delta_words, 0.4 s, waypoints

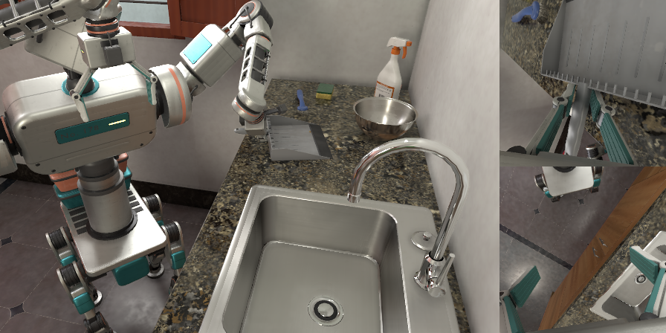R -300 409 813, 0 100 0, 84 0 54, 144. L 47 677 1181, 19 73 65, -2 67 -74, 27. Camera 1624, 0 57 82, 100 0 0

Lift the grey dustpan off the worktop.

R right 0 open 1 L up 22 tipaway 0 close 27
